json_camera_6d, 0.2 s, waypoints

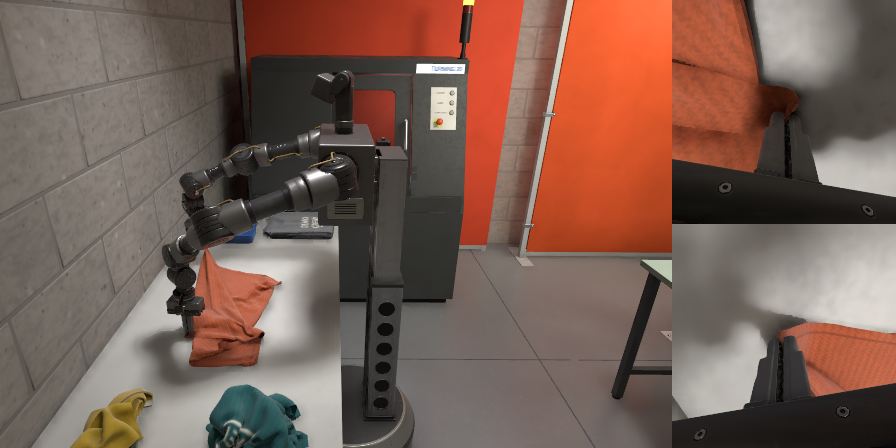R -562 89 1935, 13 92 38, 99 -12 -4, 2. L -493 355 1516, -1 92 39, -99 -5 10, 2. Base. Camera 934, 1 -92 -39
{"right": {"position": [-0.562, 0.089, 1.935], "rotation": [-0.004, -0.386, 0.922, 0.992, -0.117, -0.045], "gripper": 0.002}, "left": {"position": [-0.493, 0.355, 1.516], "rotation": [-0.117, 0.383, -0.916, -0.993, -0.052, 0.105], "gripper": 0.002}, "base": [0.000, 0.000, 0.000]}

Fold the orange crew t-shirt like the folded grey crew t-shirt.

{"right": {"position": [-0.563, 0.089, 1.935], "rotation": [-0.005, -0.386, 0.922, 0.992, -0.119, -0.045], "gripper": 0.004}, "left": {"position": [-0.494, 0.355, 1.516], "rotation": [-0.117, 0.384, -0.916, -0.993, -0.053, 0.105], "gripper": 0.000}, "base": [0.000, 0.000, 0.000]}
